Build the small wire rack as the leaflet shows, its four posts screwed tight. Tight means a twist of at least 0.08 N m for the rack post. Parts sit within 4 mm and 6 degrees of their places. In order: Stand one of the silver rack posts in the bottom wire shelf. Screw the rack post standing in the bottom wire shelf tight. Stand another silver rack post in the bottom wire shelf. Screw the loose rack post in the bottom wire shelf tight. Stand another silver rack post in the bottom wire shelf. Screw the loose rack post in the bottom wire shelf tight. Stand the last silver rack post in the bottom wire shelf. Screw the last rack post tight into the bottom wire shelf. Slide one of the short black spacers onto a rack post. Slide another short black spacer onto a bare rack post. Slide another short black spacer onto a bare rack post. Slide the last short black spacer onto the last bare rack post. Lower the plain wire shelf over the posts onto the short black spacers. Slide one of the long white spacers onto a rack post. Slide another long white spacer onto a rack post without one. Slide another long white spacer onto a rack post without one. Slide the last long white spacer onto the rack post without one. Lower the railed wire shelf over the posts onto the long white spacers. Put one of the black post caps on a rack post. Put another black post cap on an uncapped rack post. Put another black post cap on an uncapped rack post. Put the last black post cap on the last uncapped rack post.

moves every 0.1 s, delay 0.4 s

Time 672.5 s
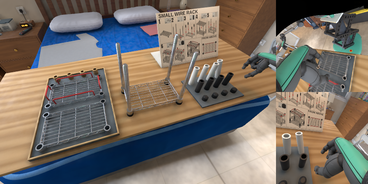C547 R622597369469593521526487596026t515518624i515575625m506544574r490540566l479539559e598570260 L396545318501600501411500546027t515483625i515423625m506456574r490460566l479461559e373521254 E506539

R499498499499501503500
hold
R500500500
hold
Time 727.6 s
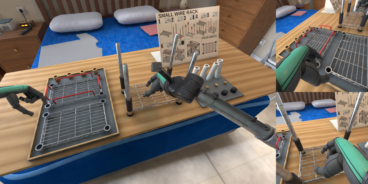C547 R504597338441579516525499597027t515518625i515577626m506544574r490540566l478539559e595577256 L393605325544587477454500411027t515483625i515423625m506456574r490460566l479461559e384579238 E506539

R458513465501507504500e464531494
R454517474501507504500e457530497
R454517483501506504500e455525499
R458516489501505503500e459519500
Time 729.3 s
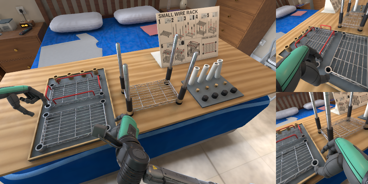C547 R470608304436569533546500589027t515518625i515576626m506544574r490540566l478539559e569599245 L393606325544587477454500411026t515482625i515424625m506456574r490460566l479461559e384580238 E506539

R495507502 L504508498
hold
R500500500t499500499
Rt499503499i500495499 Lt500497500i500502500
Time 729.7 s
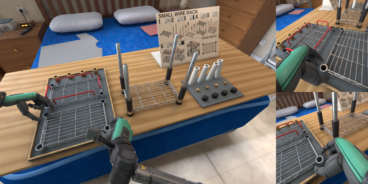C547 R465616306437569534548500588027t515518625i515576626m506544574r490540566l478539559e564601245 L397615323544586476452500412026t515482625i515424625m506456574r490460566l479461559e387583236 E506539

Rt499505500i500493500 Lt500495500i500504500
Lt500495500i500504500
Rt499504500i499495500 Lt500495500i500504500
Rt499504500i499493500 Lt500495500i500504500
Rt499504500i500493500 Lt500495500i500504500
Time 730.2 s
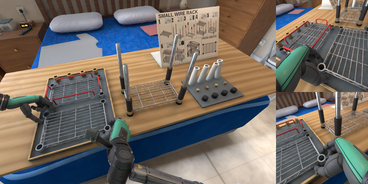C547 R464618307437569534548500588025t516519624i515575626m506544574r490540566l478539559e563600246 L398617323544586476452500412025t515481625i515425625m506456574r490460566l479461559e388584235 E506539

Rt500504500i501493500 Lt500495500i500504500
Rt500505500i501497499 Lt499500500i500504500
Rt500503499i501494498 Li500504500
Rt500508498i501490497m500500498r500500498l501500499 Lt501492498i501506499m500500499r500500499
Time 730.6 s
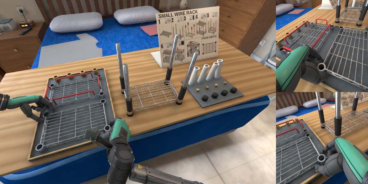C547 R464618307437569534548500588017t515524624i515567626m506544574r490540566l478539559e563600246 L398617323544586476452500412016t515475625i515430625m506456574r490460567l479461559e388584235 E506539

Rm500500497r500500497l501500497 Lt502483495i502512496m500500497r500500497l500500497
Rt500509498i501490498m500500497 Lt503477493i502517494l501500497
Rt500510497m500500497r500500497l501500497 Lt503480493m500500497r500500497
Rt500511497i502489497m500500497r500500497 Lt502481494m500500497r500500497l501499498
Rt501512497i502488496m500500497l500501498 L501500499i503516495m500500497l500500498
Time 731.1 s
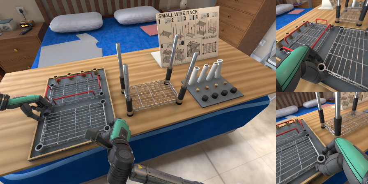C547 R464618307437569534548500588011t516526624i515562625m506544573r490540565l479539559e563600246 L398617323544586476452500412011t515472624i516435625m506456574r490460566l479461559e388584235 E506539

Rt501513497i502487496m500500497r500500497l500500498 Lm500500497r500500497l500500498
Rt501514496i502486495m500500497l500501498 Lm500500497r500500497l500500498
Rt501516496i503485495m500500497r500501498
R499495500t501517495i503484494m500500497l500501499 L501495500m500500497r499499497l500499498
R499486500t501518495i503483494r500501499l500501499 L501486500
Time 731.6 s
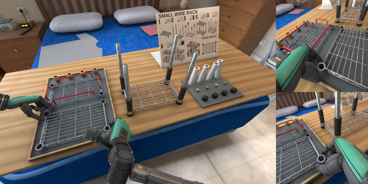C547 R464618307437569534548500588011t516527624i515561626m506544569r490540561l479539555e563600246 L398617323544586476453500412008t515469624i515436625m507456569r491460562l479460555e388584235 E506539

R500472501t501519494i503482493r500501499l500501499 L502473501
R502459502e495496511 L505460502500501500500m500499498r500499499l500499499
R504449502t501520494i503481493m500501499r500501498l500501499e493494515 L507450503
R506444502500501500500e490493518 L509444504
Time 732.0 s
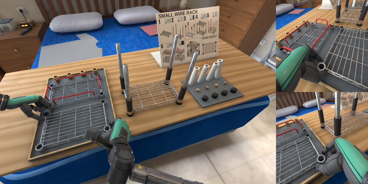C547 R464617307437570534548500588010t516527624i516561626m507544565r490541559l479540553e563600246 L398617323544586476453500412008t515469624i515436625m507456566r490460559l479460553e388584235 E506539

R506442503e487492519 L509443504r500499499
R507440504t502519494m500500499r499501499e484490521 L510442504500501500500
R507440504e481489522 L510442504
R507440503500500501500e479486524 L510442504
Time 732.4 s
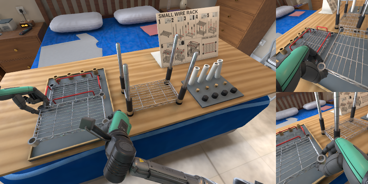C547 R465603307437570534548500588010t516528624i515561626m507545564r490541557l478542552e561599249 L399602324544587476452500412008t515469624i515436625m507455563r490459557l478459552e385581237 E506539

R507441503e476483525 L510443504
R507440503e478475531 L510442505500501499500
R511443505500500500500e491466538 L514445506
R519447509e508458541 L522449510
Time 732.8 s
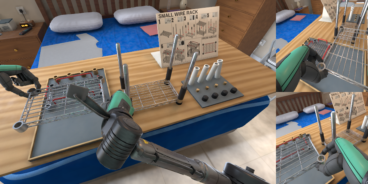C547 R468580309438570535549500587010t515528624i515561626m507545563r490542556l478542551e555595257 L402579325543587476452500412009t515469624i515436625m507455563r490458556l478458551e381574242 E506539

R530458514e528459534 L533460515
R541473519e548468520 L544475520
R549487523e558480505 L551488523
R552496525500500501500e555494491 L554497525
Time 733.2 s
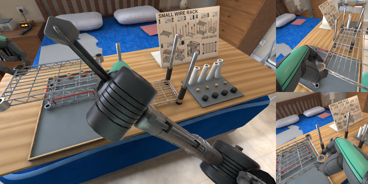C547 R472557310438570535550501587010t515528624i515561626m507545563r489543556l478542551e548586269 L406556327543587475451500413008t515469624i515436625m507455563r490458556l478458551e376562250 E506539

R553500525 L554501525
R553500524 L554502525
R553501524 L554502525
R553501524 L554502525
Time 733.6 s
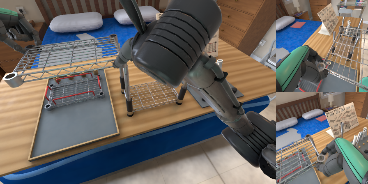C547 R487546317438570536550500587010t515528624i515561626m507545563r489543556l478542551e564573278 L421545335543587475451499413008t515469624i515436625m507455563r490458556l478458551e378554260 E506539

R553502525t502516496i503483494 L554502525
R553501525501500500500t502514496i503485494e530499476 L554502526501500499500
R552501523i502485495 L552502525
R548500521t501515496i502484495 L549501523
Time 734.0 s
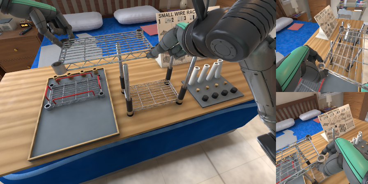C547 R508546327437570535550501587010t516528624i515561626m507545563r489543556l478542551e582575270 L443545344543587474450499413008t515469624i515436625m507455563r490458556l478458551e387556274 E506539

R541501518t501518495i503483494 L541501519
R530501513t502519494i504480492 L530501514
R518500508 L519501509
R508499503
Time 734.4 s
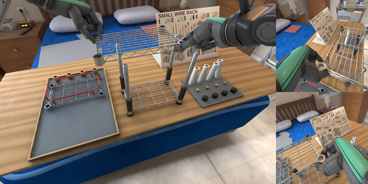C547 R529547337437569535549500587010t516528624i515561625m507545563r489543556l478542551e593575260 L464547354543586474450499413008t516469624i516435625m507455563r490458556l478458551e400556285 E506539

R501499500t500520494 L502499501
hold
hold
hold
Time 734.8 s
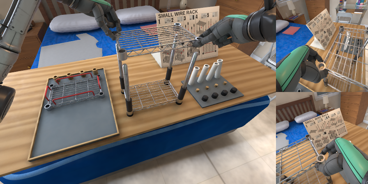C547 R542548343437569535550500587010t517528624i517561626m507545563r489543556l478542551e597575256 L477547360543586474450499413008t516469624i516435625m507455563r490458556l478458551e409555291 E506539

hold
R499499499
hold
hold
R499499499
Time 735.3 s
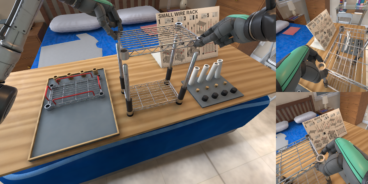C547 R543548344438569536550500587010t517528624i517561626m507545563r489543556l478542551e598575256 L477547361544586475450500413008t515469624i516435625m507455563r490458556l478458551e409555292 E506539

hold
R499500499 L500500499
R499507498501500501500 L501505499501500501500
R499516498502500502500 L501511498502501501500
R500519498 L501513498502501501500
R500515499 L501512499
R499511499 L501511499
R499510500 L501511499
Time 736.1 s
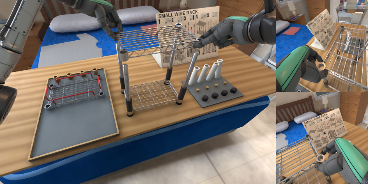C547 R543550343437569537550500586010t517528624i517561626m507545563r489543556l478542551e598575255 L477549361543587476451500413008t515469624i516435625m507455563r490458556l478458551e409555291 E506539

R499507500
L501502499
hold
hold
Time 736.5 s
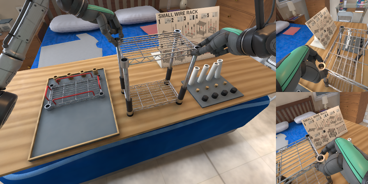C547 R543556343437568537551500586010t517528624i517561626m507545563r489543556l478542551e598579250 L477554361542588477450501413008t515469624i516435625m507455563r490458556l478458551e408558290 E506539

R499508499 L501508499
R499518499 L501518499
R499528499 L501528499
R499533500501499500500 L501532499
R499536500t502519494i502481493 L501535499
